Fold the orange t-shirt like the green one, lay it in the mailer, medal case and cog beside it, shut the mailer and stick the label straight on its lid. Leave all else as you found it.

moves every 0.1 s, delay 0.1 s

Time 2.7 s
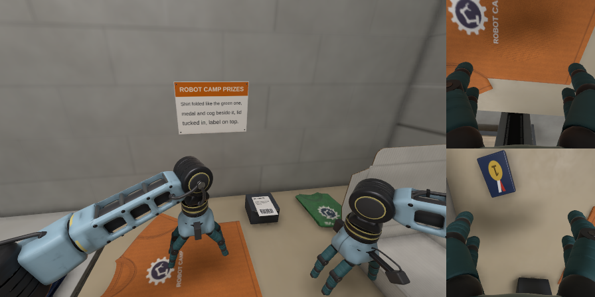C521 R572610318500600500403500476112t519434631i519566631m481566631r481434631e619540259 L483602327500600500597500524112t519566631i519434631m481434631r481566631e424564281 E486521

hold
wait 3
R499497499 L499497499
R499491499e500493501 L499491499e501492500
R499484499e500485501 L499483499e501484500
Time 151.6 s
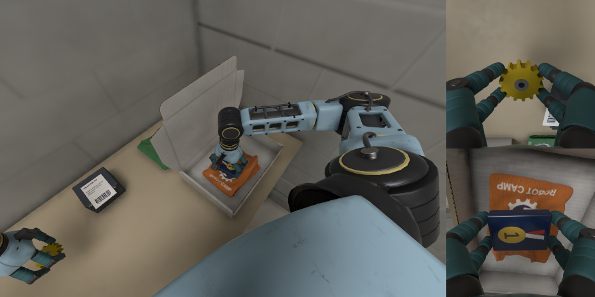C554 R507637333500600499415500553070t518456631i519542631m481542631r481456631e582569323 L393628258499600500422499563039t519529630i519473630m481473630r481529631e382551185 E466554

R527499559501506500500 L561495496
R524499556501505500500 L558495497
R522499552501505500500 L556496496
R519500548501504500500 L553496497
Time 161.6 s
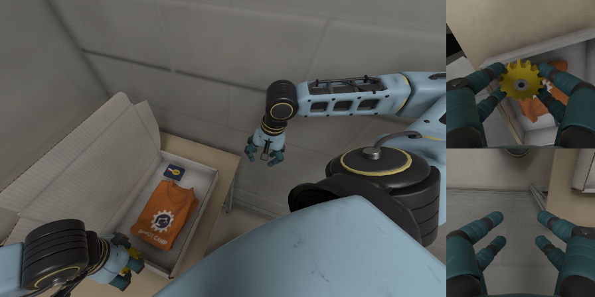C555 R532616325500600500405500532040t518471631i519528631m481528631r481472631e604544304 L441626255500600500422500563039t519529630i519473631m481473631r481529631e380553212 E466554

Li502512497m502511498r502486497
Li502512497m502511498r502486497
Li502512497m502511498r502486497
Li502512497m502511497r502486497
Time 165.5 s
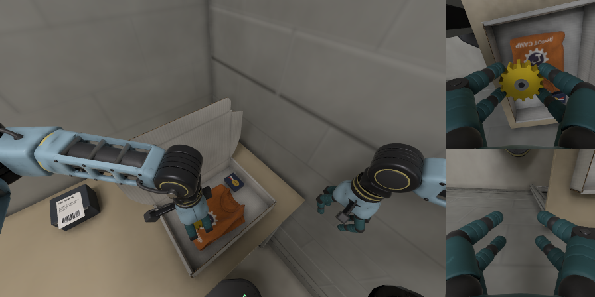C549 R577618293500600500436500577040t518471631i519528631m481528631r481472631e627546238 L485613291499600500455500589039t519529630i519473630m481473631r481529631e409550292 E497549

Re500500501 L545492524500493499500i502512497m502511497r502486496e544496517
L548494527500493499500i502512497m502511497r502486496
L549495530501493499500i502512497m502511497r502486497
L548495531501493499500i502512497m502511497r502486497
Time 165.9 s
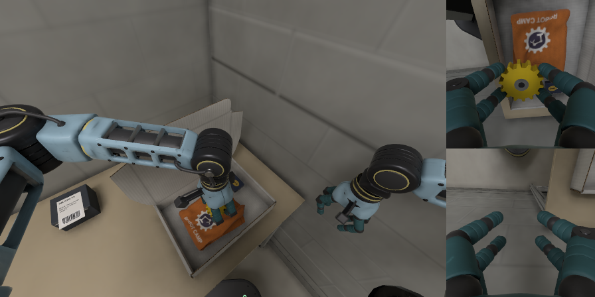C549 R577618293500600500436500577040t518471631i519528631m481528631r481472631e627545238 L499611299499600499448500586039t519529630i519473630m481473631r481529630e423549297 E497549

L536496523i502512497m502511497r502486497
L521498514i502512497m502511497r502486497
Li502512498m502511498r502485497
L502499501501499499500i502512498m502511498r502485497
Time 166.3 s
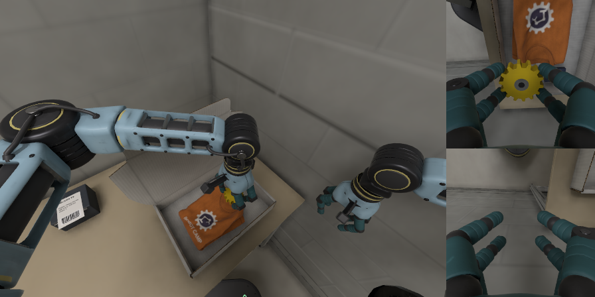C549 R576618293500600500436500577040t518471631i519528631m481528631r481472631e626545238 L508611305499600499445500583039t519529630i519473630m481473630r481529631e432549299 E497549

Li502512497m502511497r502485496
Li502512497m502511497r502486497
L501500500i502512497m502511497r502486497
L510501509500499500500i502512497m502511497r502486497
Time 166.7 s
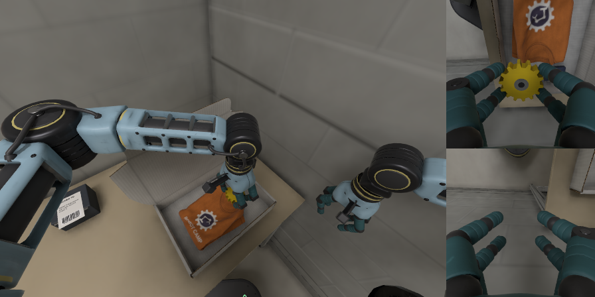C549 R576618293500600500436500577040t518471631i519528631m481528631r481472631e627545238 L509610305500600500444500583039t519529630i519473631m481473631r481529631e433549299 E497549

L522502520500497500500i502512497m502511497r502486497
L531509530i502512497m502511497r502486497
L536517536501497500500i502512497m502511498r502486497
L535527537501497499500i502512497m502511498r502486497
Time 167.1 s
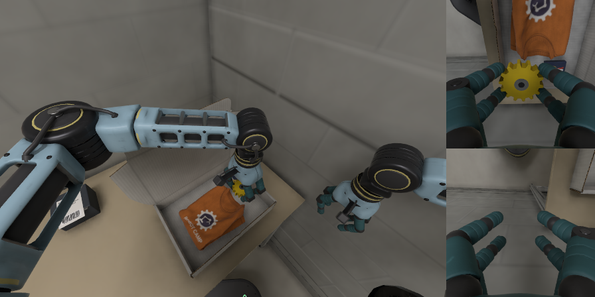C549 R576618293500600500436500577040t518471631i519528631m481528631r481472631e627545238 L517613313499600499442500581039t519529630i519473631m481473631r481529631e442551299 E497549

L531535535i502512497m502511498r502486497
L523539528501498499500i502512497m502511497r502486497
L516540521i502512497m502511497r502486497
L508538514i502512497m502511497r502486497
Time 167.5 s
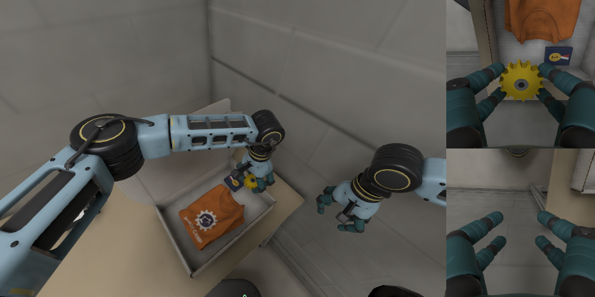C549 R576618293500600500436500577040t518471631i519528631m481528631r481472631e626545238 L525624322500600499440501580039t519529630i519473631m481473631r481529631e454557298 E497549

L504536509502499499500i502512497m502511497r502486497
L500535505i502512497m502511497r502486497
L499533503i502512497m502511497r502486497
L499531502i502512497m502511497r502486497
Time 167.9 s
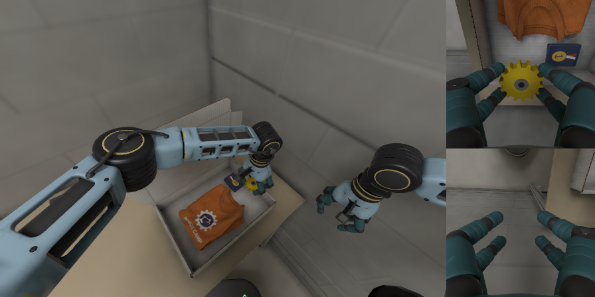C549 R576618293500600500436500577040t518471631i519528631m481528631r481472631e626545238 L526635325500600500439500580039t519529630i519473631m481473631r481529631e457563296 E497549

L499530501i503512497m503511497r502486497
L498528501i503512497m503511497r503486497
L498526500i503512497m503511497r503486497
L498524500i503512497m503511497r503486497
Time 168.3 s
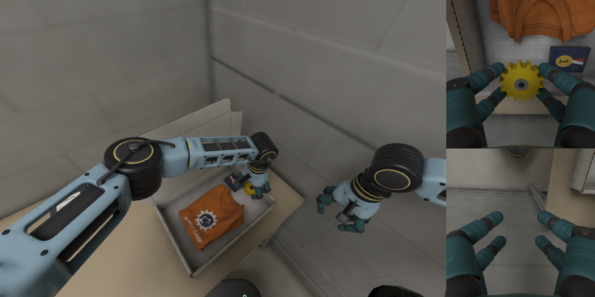C549 R576618293500600500436500577040t518471631i519528631m481528631r481472631e626545238 L526644326500600500439500580039t519529630i519473631m481473631r481529631e459567295 E497549

L498523500i503512497m503511497r503486497
L498517500i503512497m503511497r503486497
Li503512497m503511497r503486497
Li503512497m503511497r503486497
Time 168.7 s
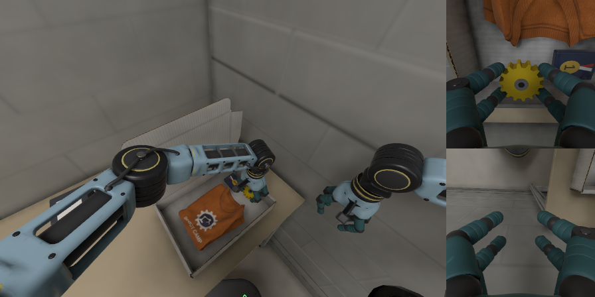C549 R576618293500600500436500577040t518471631i519528631m481528631r481472631e626545238 L526650326500600500439500579039t519529630i519473631m481473631r481529631e461570293 E497549

Li503512497m503511497r503486497
Li503512497m503511497r503486497
Li503512497m503511497r503486497
Li503512497m503511497r503486497
L499502498i503512497m503511498r503486497
L499504499i503512497m503511498r503486497
L499508499i503512497m503511497r503486497
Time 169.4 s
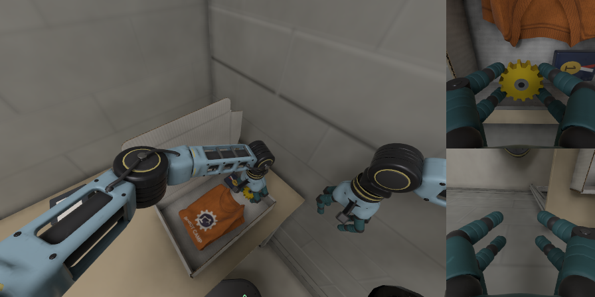C549 R576618293500600500436500577040t518471631i519528631m481528631r481472631e626545238 L526651326500600500439500580039t519529630i519473631m481473631r481529631e461571293 E497549

L498511499i503512497m503511497r503486497
L498514500i503512497m503511497r503486497
L498517500i503512497m503511497r503486497
L498518500i503512497m503511497r503486497
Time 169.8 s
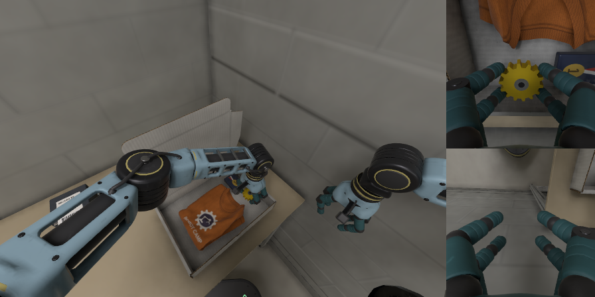C549 R576618293500600500436500577040t518471631i519528631m481528631r481472631e626545238 L526654326500600500439500580039t519529630i519473631m481473631r481529631e462573292 E497549

L498519499i503512497m503511497r503486497
L498517499i503512497m503511497r503486497
L497516500i503512497m503511497r503486497
L498513500i503512497m503511497r503486497
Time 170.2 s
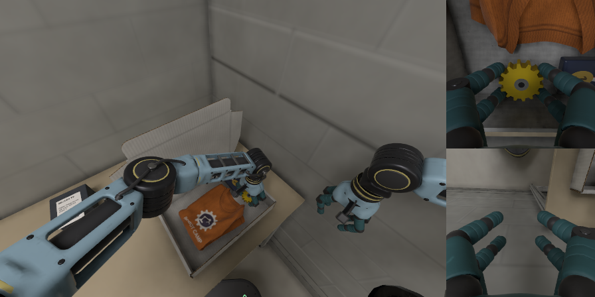C549 R576618293500600500436500577040t518471631i519528631m481528631r481472631e626545238 L526660326500600500439500580039t519529630i519473631m481473631r481529631e464576290 E497549

L498510499i503512497m503511497r503486497
L499506499i503512497m503511497r503486497
Li503512497m503511497r503486497
Li503512496m503511497r503486496
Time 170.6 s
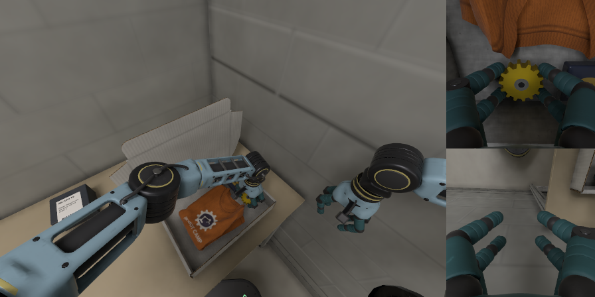C549 R576618293500600500436500577040t518471631i519528631m481528631r481472631e626545238 L525664327500600500439500580039t519529630i519473631m481473631r481529631e466578289 E497549

Li503512496m503511497r503486496
Li503512497m503511497r503486497
Li503512497m503511497r503486497
Lt499493499i503514497m503513497r503484496
Lt499492498i503516496m503515496r503481495
Lt499493499i502513497m502512497r502485497
Lt500497500i501505499m501505499r501494499
Lt500501500i500499500m500499500r500501500
Lt500502500i500498500m500498500r500502500
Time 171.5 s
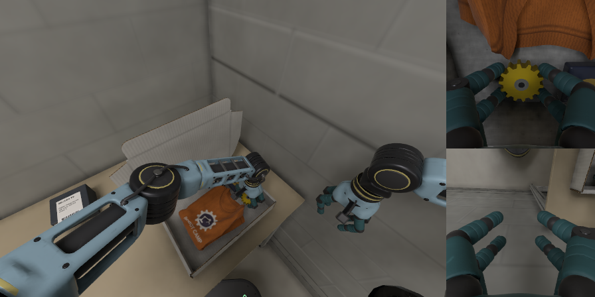C549 R576618293500600500436500577040t518471631i519528631m481528631r481472631e626545238 L525664327500600500439500580040t519529631i519472631m481473631r481530631e466578289 E497549

hold
hold
Lt500504500i500495500m500494500r500504500
Lt500507500i500492500m500492500r500506500
Lt500506500r500506500
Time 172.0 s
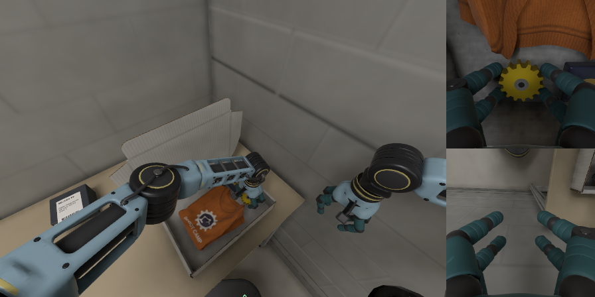C549 R576618293500600500436500577040t518471631i519528631m481528631r481472631e626545238 L525664327500600500439500580050t518534631i519468631m481468631r481533631e466578289 E497549

Lt500502500i500496500m500496500r500503500
hold
L499494499
L499487499
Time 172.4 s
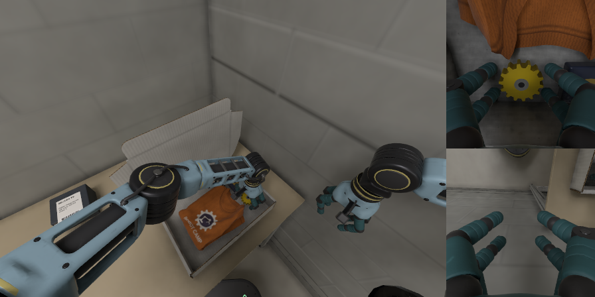C549 R576618293500600500436500577040t518471631i519528631m481528631r481472631e626545238 L525664327500600500439500580056t518536631i519464631m481464631r481536631e466578289 E497549

L499480499
L499475498
L499471498
L499466498i500501500m500501500r500499500
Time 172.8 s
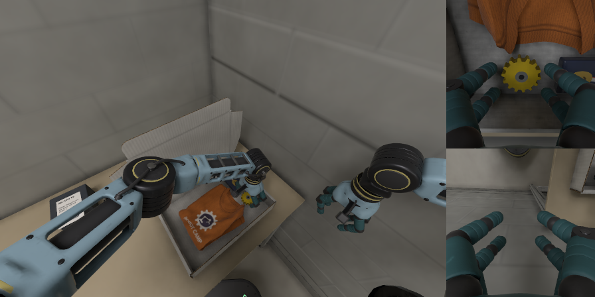C549 R576618293500600500436500577040t518471631i519528631m481528631r481472631e626545238 L525657327500600501439500580056t518536631i519464631m481464631r481536631e462574291 E497549

L499461498
L498456498
L497451497t500496500i500506500m500506500r500494500
L495447496t500497500i500503500m500503500r500497500
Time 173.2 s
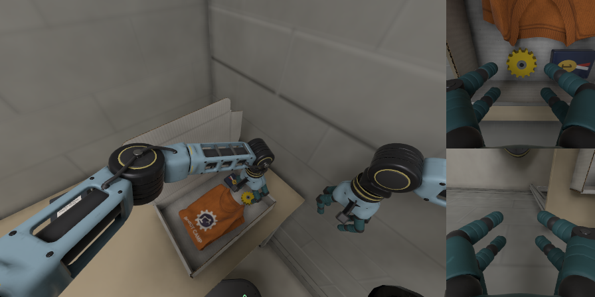C549 R576618293500600500436500577040t518471631i519528631m481528631r481472631e626545238 L525645326501600501439500579054t518535631i519465631m481465631r481535631e458567295 E497549

L493444495t500495500i500507500m500507500r500493500
L492442494t500498500i500501500m500501500r500499500
L491441494t500497500i500505500m500505500r500495500
L490442494499500501500t500500501i500500501m500500501r500499500
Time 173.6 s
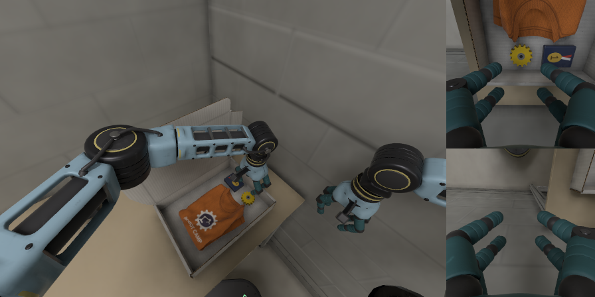C549 R576618293500600500436500577040t518471631i519528631m481528631r481472631e626545238 L523627325501600501439500579045t518531631i519470631m481470631r481531631e452558298 E497549

L489445495t500497500i500505499m500505499r500494499
L489448496t500500501i500500501m500501500r500499500
L488453496t500498500m500499500r500501500
L488458497t500499500i500499500m500499500r500501500
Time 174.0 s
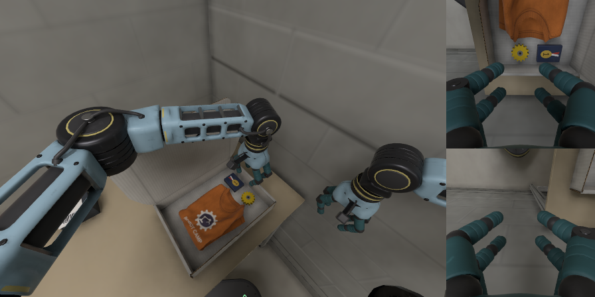C549 R576618293500600500436500577040t518471631i519528631m481528631r481472631e626545238 L520611324500600501439500579042t518530631i519472631m481472631r481528631e448550299 E497549

L489464498
L489469498i500502499m500501500
L491473499t500499500i500501500
L491477498
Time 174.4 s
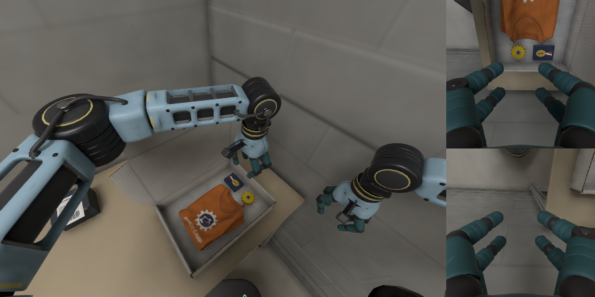C549 R576618293500600500436500577040t518471631i519528631m481528631r481472631e627545238 L517601324500600500439500579041t518529631i519472631m481472631r481528631e444546299 E497549

L494483499
hold
hold
hold
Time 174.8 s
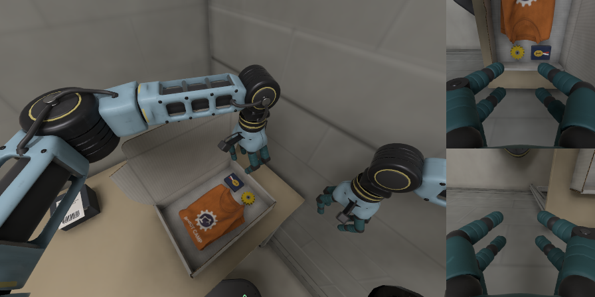C549 R576618293500600500436500577040t518471631i519528631m481528631r481472631e627545238 L516597324500600500439500579040t518528631i519472631m481472631r481528631e443544299 E497549

hold
hold
B500508500
B500523500
B500536500
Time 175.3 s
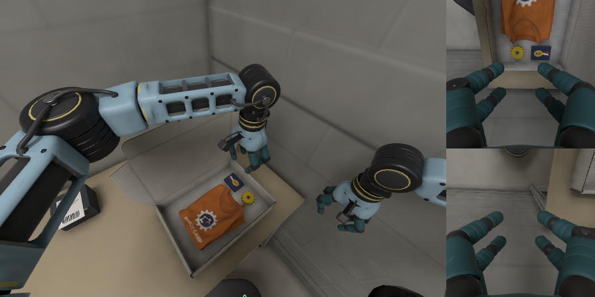C549 R576618293499600500436500577040t518471631i519528631m481528631r481472631e623545238 L515597324499600500439500579040t518528631i519472631m481472631r481528631e439544299 E497549

B500538500
B500530501
B500516501
hold
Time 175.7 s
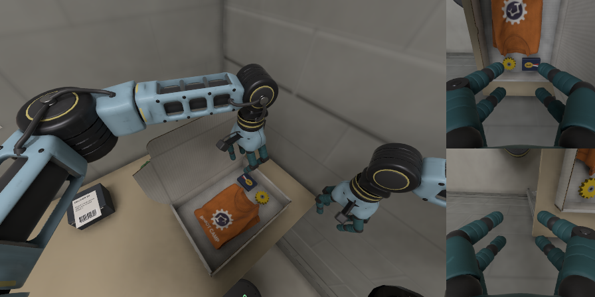C549 R577617293501600500436501577040t518471631i519528631m481528631r481472631e630545238 L517597324501600500439501579040t518528631i519472631m481472631r481528631e447544299 E497549

hold
hold
hold
hold
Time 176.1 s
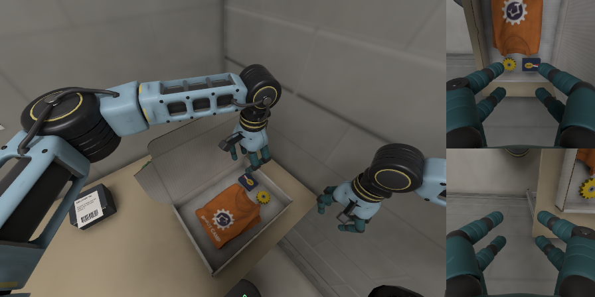C549 R576618293499600500436500577040t518471631i519528631m481528631r481472631e625545238 L516597324499600500439500579040t518528631i519472631m481472631r481528631e442544299 E497549

hold
hold
hold
R499496504t500499500i500502500m500502500r500499500 L501495499
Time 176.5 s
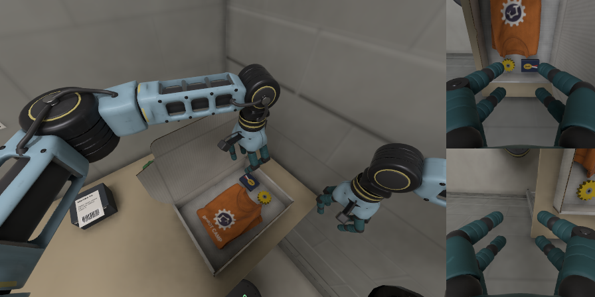C549 R577618293500600500436500577040t518471631i519528631m481528631r481472631e627545238 L516597324500600500439500579040t518528631i519472631m481472631r481528631e444544299 E497549

R495492508t500497500i500503500m500503500r500497500 L498490499
R492488513 L496486499
R492486516t500496500i500504500m500504500r500496500 L496484499t500499500i500501500
R492485518 L498482499i500501500r500499500
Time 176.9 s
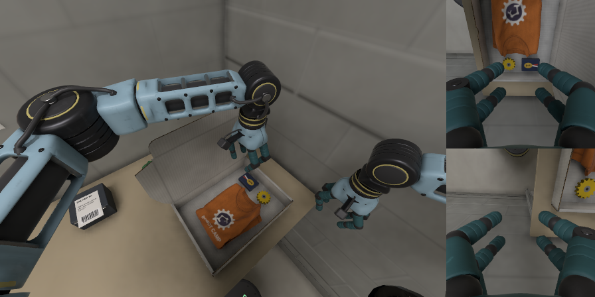C549 R575616296500600500436500577045t518469631i519530631m481530631r481470631e627548241 L516594324500600500439500579040t518528631i519472631m481472631r481528631e443542299 E497549

R492483520t500496500i500505500m500505500r500495500 L498480500i500500501
R491482523 L498479500i500499500
R489480526t500495500i500506500m500506500r500494500 L496477500t500499500i500501500m500501500
R487478530r500495500 L495475501i500500499
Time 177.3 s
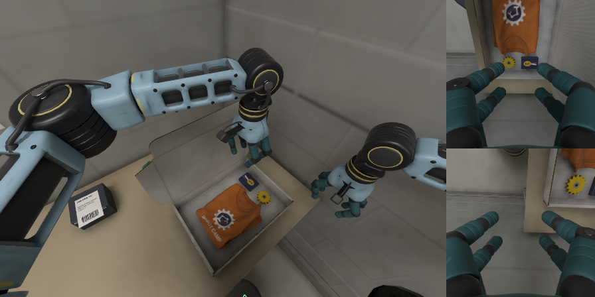C549 R573611302500600499436500577053t518465631i519535631m481534631r481466631e626553249 L515588324500600500439500579039t518527631i519472631m481472631r481528631e443539298 E497549

R486476533501501500500t500495500i500506500m500506500r500494500 L494474502i500502500
R485475536t500495500i500505500m500506500r500494500 L493473503i500501500
R484474539t500495500i500505500m500506500r500495500 L492472504t500499500
R482473542t500494500i500506500m500506500r500494500 L490472505m500501500r500499500
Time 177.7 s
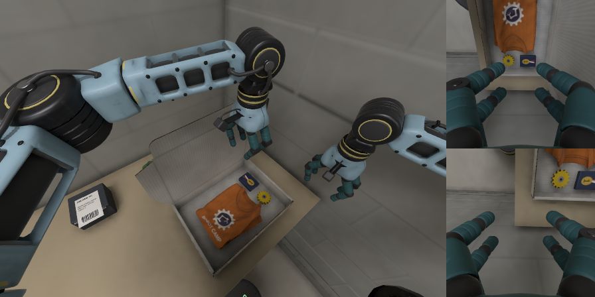C549 R569604313499600500436500577065t518459631i519540631m481541631r481459631e622559261 L514580325500600500439500579037t518527631i519474631m481473631r481528631e443536298 E497549

R481472544500501499500t500495500i500506500m500505500r500495500 L489472506
R479471546t500494500i500506500m500506500r500494500e470503550 L488474506
R479470547501502499500t500495500i500505500m500505500r500495500e470488547 L487475508
R478470548t500495500i500506500m500506500r500494500e470479543 L484476510
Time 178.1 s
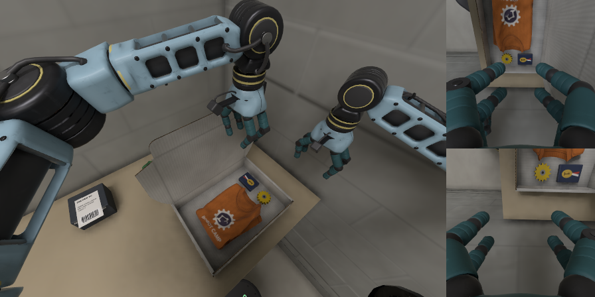C549 R564595327500600499437501578077t518453631i519547631m481547631r481454631e613561276 L511572327500600500439500579036t518526631i519474631m481474631r481527631e442532296 E497549

R479470547t500495500i500506500m500505500r500494500e469472540 L481477512
R478474546501501500500t500495500i500506500m500505500r500494500e468471536 L478479514e493488496
R478478545501502500500t500495500i500505500m500505500r500494500e466473533 L476482516e492485495
R478484543i500504500m500504500 L476486518
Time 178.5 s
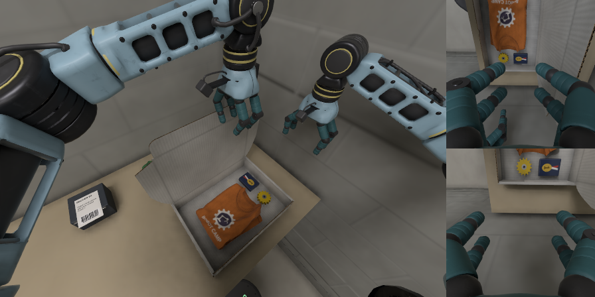C549 R558587341500600498438501578090t518447631i519553631m481552631r481447631e604553288 L506565331500600500439500579036t518526631i519474631m481474631r481527631e440529295 E497549

R479489540m500503500 L478490518
R479494536 L481494517
R480497533 L483498515
R481499530 L485500513
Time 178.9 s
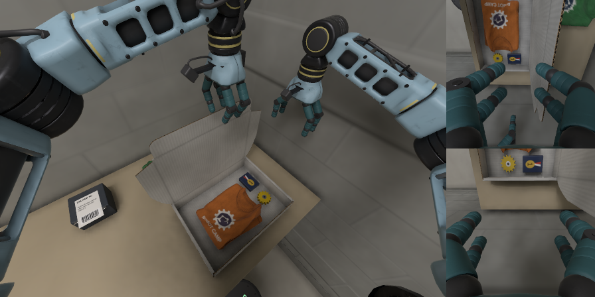C549 R551584354499600498439501579095t518444631i519556631m481555631r481444631e593549295 L500562337500600500439500580036t518526631i519474631m481474631r481527631e439527295 E497549

R482500527 L486501512
R483500524 L487502511
R484500521 L488503510
R486500519 L490503509
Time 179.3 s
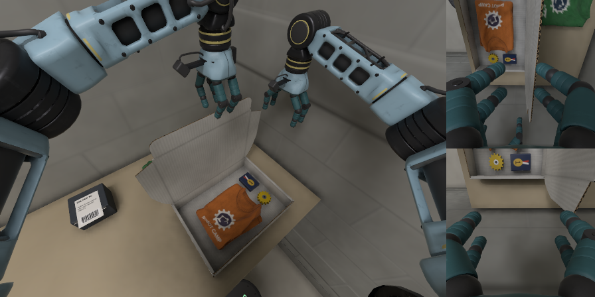C549 R546583363500600498439501579095t518444631i519556631m481556631r481444631e583548300 L496563341500600500439500579036t518526631i519474631m481474631r481527631e438528295 E497549

R488500517 L491503508
R491500511 L493502505
hold
hold
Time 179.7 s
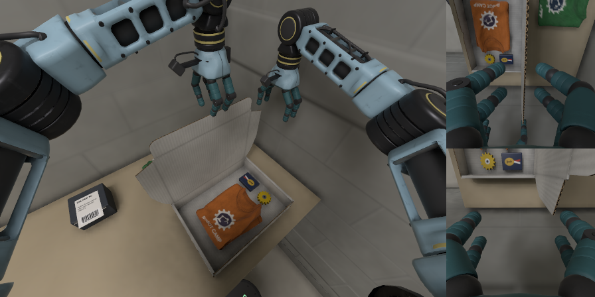C549 R543584368500600499439501579095t518444631i519556631m481556631r481444631e577547302 L493564344500600500439500579036t518526631i519474631m481474631r481527631e437528295 E497549

hold
hold
hold
R499502499 L499503499t500499500i500501500
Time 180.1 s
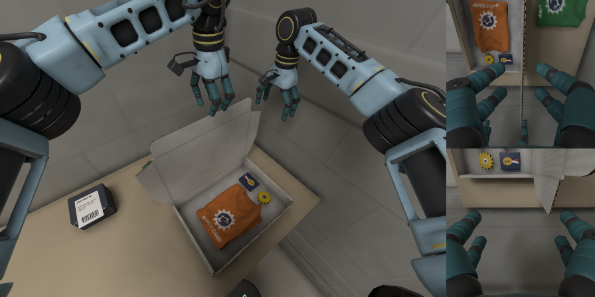C549 R542584368500600500439500579095t518444631i519556631m481556631r481444631e577547302 L493564344500600500439500579036t518526631i519474631m481474631r481527631e437528295 E497549

R499505499 L499506499
R499509499 L498511499t500496499i500506499m500505499r500495499
R499512499501500500500 L498515499t500499500i500502500m500502500r500497500
R498516500 L498518499t500497499i500505499m500505499r500496499
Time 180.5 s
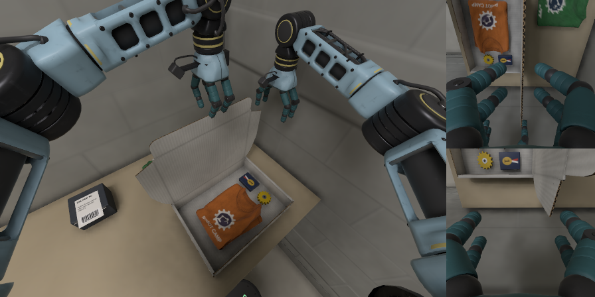C549 R542586369500600500439500579095t518444631i519556631m481556631r481444631e577548302 L493567344500600500439500579030t518523631i519477631m481476630r481524630e436530295 E497549

R498518500 L498520499t500500501i500500501m500500501r500499501
R498520499 L498520499t500497500i500504499m500504500r500497500
R498521499 L498519499t500501501i500499501m500499501r500502501
R498519499 L498516499i500499500r500500501
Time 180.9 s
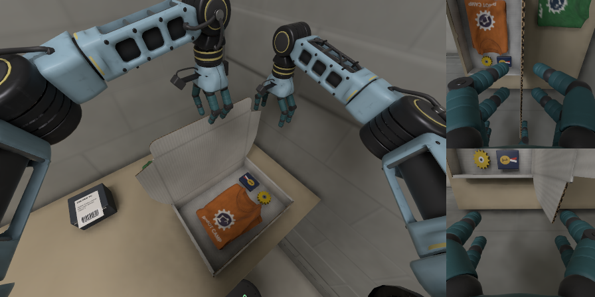C549 R542592369500600500439500579095t518444631i519556631m481556631r481444631e578551302 L493573344500600500439500579027t518522631i519479631m481478631r481522631e435532296 E497549

R498517499 L498513499501501500500t500499500i500499500m500499500
R498514499 Lt500495499i500506499m500506499r500494499
R499511499501501499500 Lt500497500i500502500m500503500r500497500
L499501498500500500500t500496499i500507498m500507498r500493498
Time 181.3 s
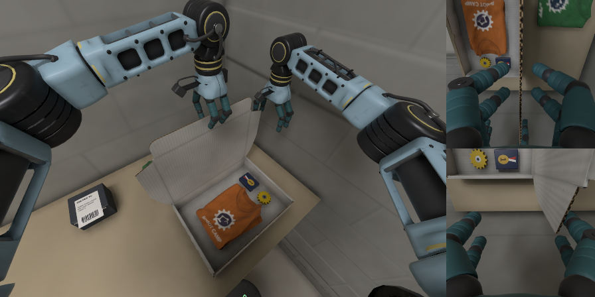C549 R541597369500600500439500579095t518444631i519556631m481556631r481444631e578553302 L492576345500600501440499580022t518519631i519481631m481480631r481520631e433534296 E497549

Lt500501500i500499500m500500501r500500501
R499501498500500500500 Lt500501500
Lt500501501i500498501m500498501r500501501
Lt500496499i500505499m500505498r500494498
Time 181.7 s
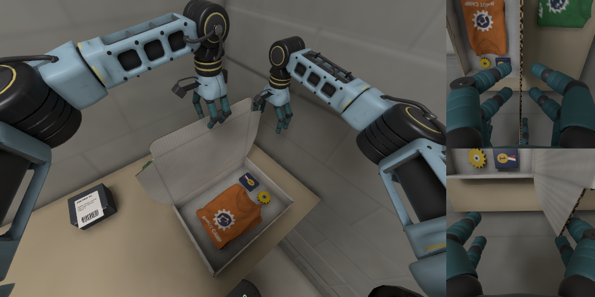C549 R541598369500600501440500580095t518444631i519556631m481556631r481444631e578554302 L492576345500600500440500580023t518520631i519481630m481481631r481520631e433534296 E497549

Lt500497500i500502501m500502500r500497500
Lt500495499i500506499m500508498r500492498
Lt500497501i500502501m500503501r500498501
Lt500497499i500505498m500505498r500495498
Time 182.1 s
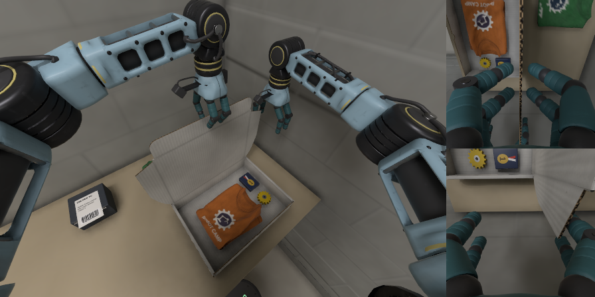C549 R541598369500600500440500580095t518444631i519556631m481556631r481444631e578554302 L492576344500600500440500580014t518515631i519485630m481486630r481514630e434534296 E497549

Lt500491497i500514495m500513495r500486495
Lt500497499i500504499m500503499r500496499
Lt500495498i500508497m500508497r500492497
Lt500503502i500498502m500497502r500502502
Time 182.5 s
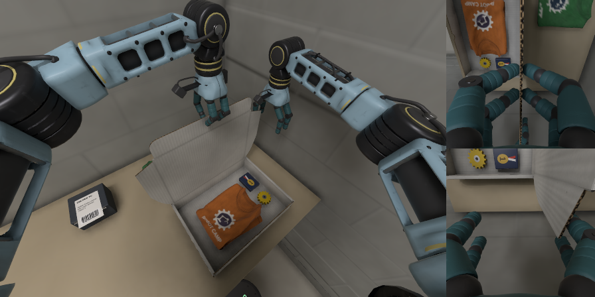C549 R541598369500600500440500580095t518444631i519556631m481556631r481444631e578554302 L492576345500600500440500580002t518510630i519492629m481492629r481509629e434534296 E497549

Lt500497499i500507498m500507498r500492497
Lt500491496i500514493m500514493r500484492
Lt500486493i500520488m500520488r500478487
Lt500487493i500522487m500522487r500476486
Lt500487493i500522486m500522486r500476485
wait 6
R501499497
R503499495
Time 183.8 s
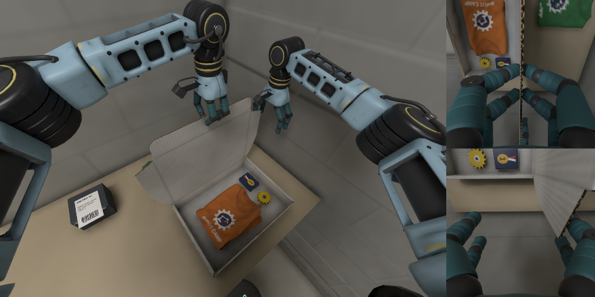C549 R541598369500600500440500580095t518444631i519556631m481556631r481444631e578554302 L492577344500600500440500580000t518507628i519494628m481494628r481507629e433534296 E497549

R504499492
R505499491e510498496
R507499490
R508499489
